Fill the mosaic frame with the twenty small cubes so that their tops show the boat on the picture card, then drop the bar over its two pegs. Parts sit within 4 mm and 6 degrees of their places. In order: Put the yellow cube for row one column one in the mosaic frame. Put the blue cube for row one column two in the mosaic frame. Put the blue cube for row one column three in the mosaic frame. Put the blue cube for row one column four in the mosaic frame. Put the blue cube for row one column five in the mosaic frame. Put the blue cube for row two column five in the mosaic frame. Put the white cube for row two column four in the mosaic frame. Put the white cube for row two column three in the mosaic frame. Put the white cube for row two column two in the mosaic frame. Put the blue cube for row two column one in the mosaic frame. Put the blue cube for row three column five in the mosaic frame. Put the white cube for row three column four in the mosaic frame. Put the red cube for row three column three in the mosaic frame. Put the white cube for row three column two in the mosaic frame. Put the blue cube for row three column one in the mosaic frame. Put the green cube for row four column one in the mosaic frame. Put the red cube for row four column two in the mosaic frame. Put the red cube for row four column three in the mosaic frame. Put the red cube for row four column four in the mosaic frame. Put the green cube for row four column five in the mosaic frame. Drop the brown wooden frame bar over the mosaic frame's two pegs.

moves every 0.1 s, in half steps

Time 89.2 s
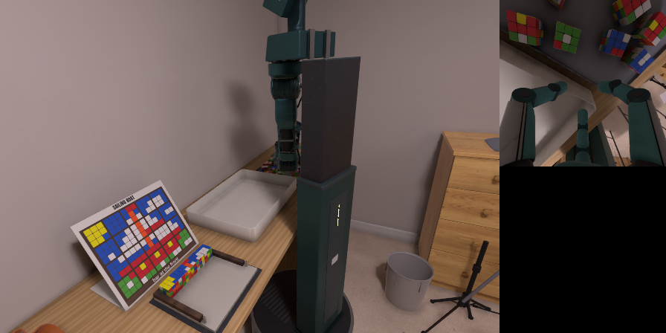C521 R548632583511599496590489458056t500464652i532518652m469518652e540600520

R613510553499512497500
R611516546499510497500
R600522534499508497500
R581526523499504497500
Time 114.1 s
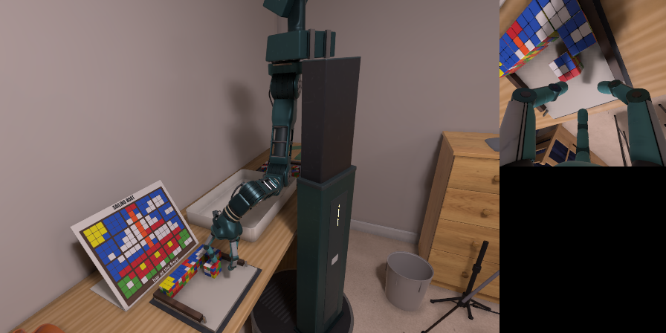C521 R473639411487598488599513499055t500464652i531518652m469518653e523596477

R528516490
R514534494
R502546501
R481532513
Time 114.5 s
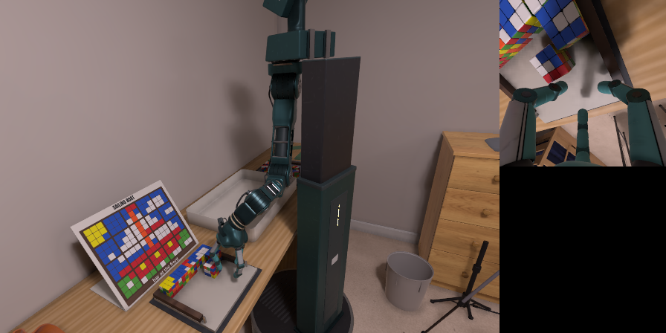C521 R475646410488599488599512499055t500464653i531518652m469518653e525597478

R466512523
R465502525
R471500520
R482498509
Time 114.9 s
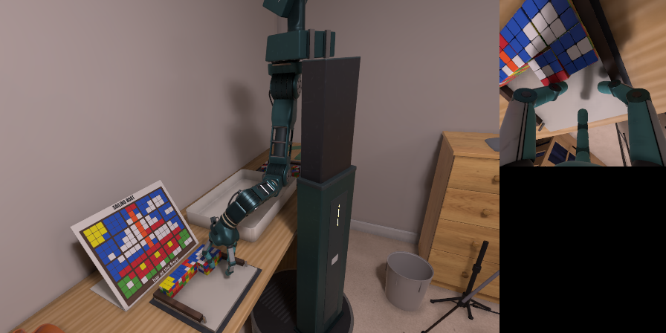C521 R468647415488599488599512499055t500464653i531518652m469518653e523597480

hold
hold
hold
R503474499t500498500
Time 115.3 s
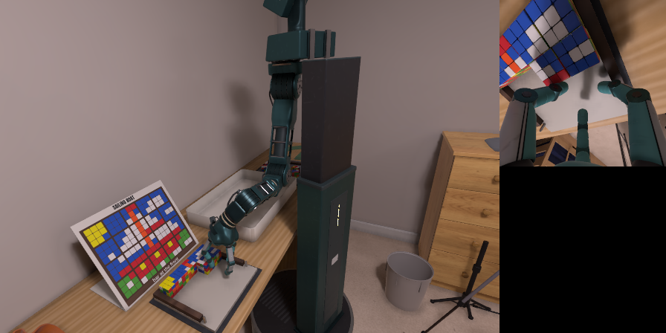C521 R468646415488599488599512499055t500465653i531518652m469518653e523597480

R502450501500502500500t500497500i501501500m499501500
R495442517501506498500t500498500
R485448539501510496500
R475456572502520494500t500501500
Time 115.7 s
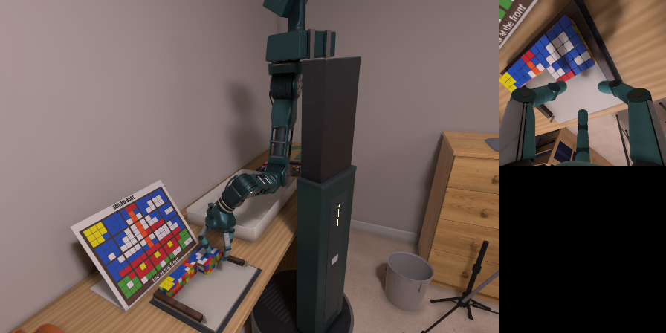C521 R466634421489599489599511493058t500462653i532518652m468519653e522597480

R469466597502528492500
R472480615503532490500
R477494621503534490500
R483500620502534492500
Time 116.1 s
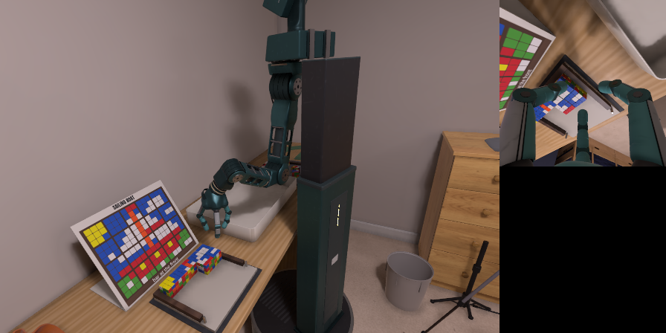C521 R460631446493599492595504469057t500463653i532518652m468519653e522599488

R489500622502534494500
R494500624501532496500
R499500623501530498500
R503500625502530501500
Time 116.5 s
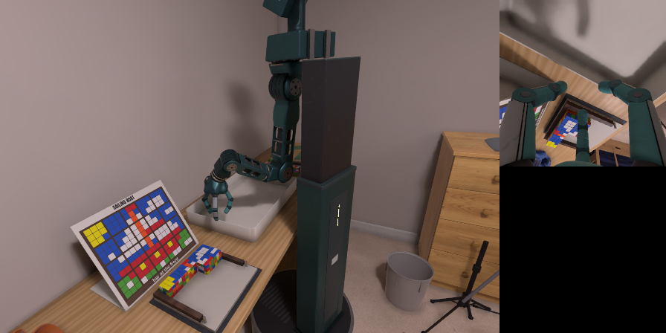C521 R459631473494600493585501447057t500463653i532518652m468519653e528601498

R508502622502530501500
R512502621504528501500
R514502622505528504500
R517502621505528504500
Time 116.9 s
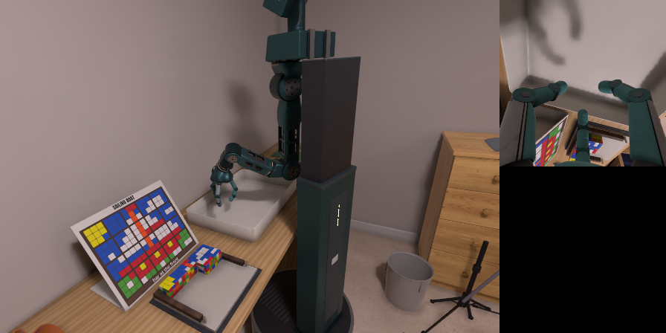C521 R462631500492600496571503430057t500463653i532518652m468519653e537601504

R518502621506528502500
R522500622508530500500
R525502621508532500500
R525500619506532500500
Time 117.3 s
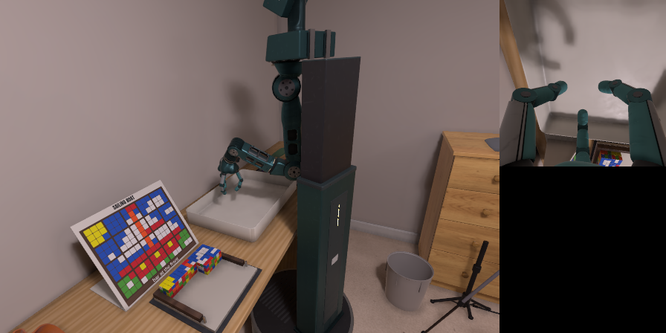C521 R468631526491600501553506416057t500463653i532518652m468519653e542601502

R527500620505532497500
R529500620505532497500
R532500619504532495500
R534500618502534494500
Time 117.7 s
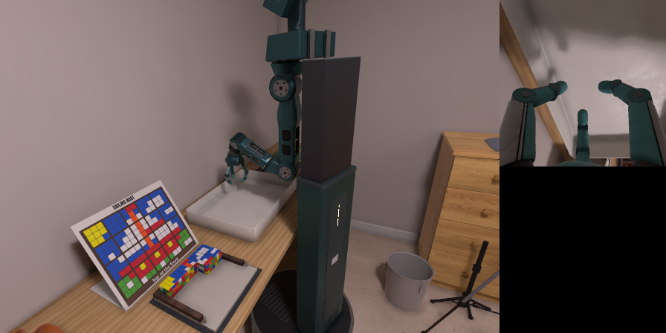C521 R475631552494600504532506405057t500463653i532518652m468519653e537601502

R536500618501534496500
R540500620501532496500
R542500618499532496500
R545500617499532496500
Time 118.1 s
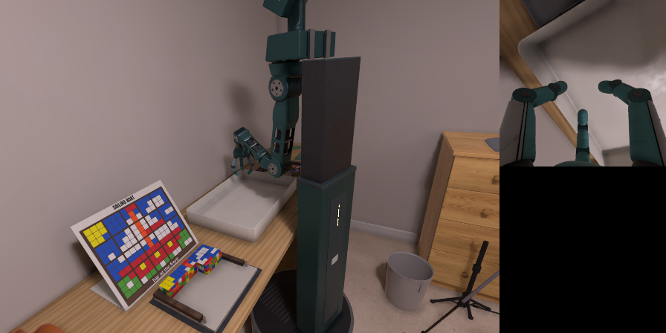C521 R484631578498600503507504400057t500463653i532518652m468519653e528601511

R547500616499530497500
R550500614499528497500
R552500615499528497500
R554500614501528498500
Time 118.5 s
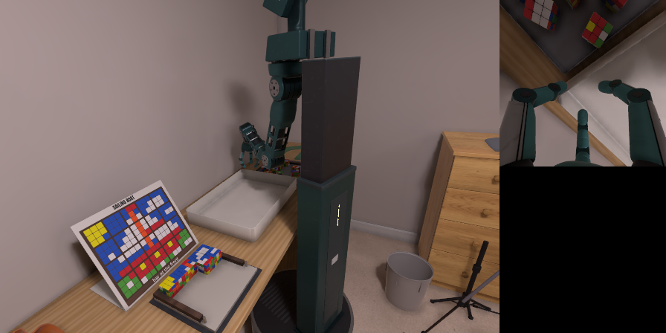C521 R496631602500600501486501401057t500463653i532518652m468519653e522597526

R557500610500528500500
R562500610500526500500
R562504608501524498500
R566512605501522498500
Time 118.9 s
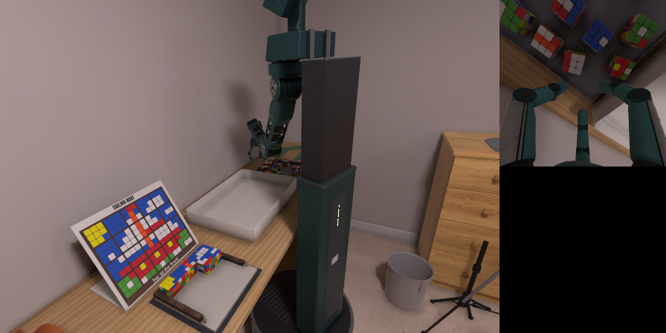C521 R508632622500600500469500405057t500463653i532518652m468519653e522590544

R567518599502522501500
R561524584502520501500
R549528566503514499500
R531534541503508499500
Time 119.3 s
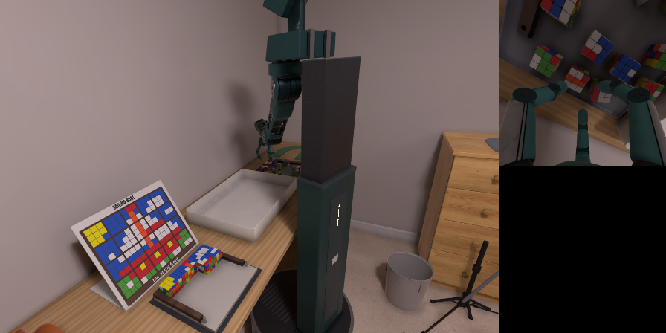C521 R523638642500600500455500411057t500463653i532518652m468519653e525579560

R513534519502504501500
R502522507
hold
hold
